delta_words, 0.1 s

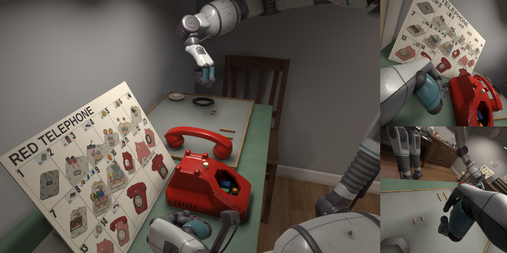R 60 365 1110, -1 100 -3, 43 -3 -90, 4, tips 24 41 133, 26 76 135, 8 54 92. L -6 456 461, 24 41 88, 97 -8 -23, 0, tips 29 -53 100, 26 -59 153, 8 -54 93. Base. Camera 503, 0 44 90, 100 -1 0

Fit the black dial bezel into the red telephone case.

R right 2 down 10 away 64 tipaway 1 ccw 13t500501500i500500500m500500500 L right 0t500498500i499499500m500500500 B500500500
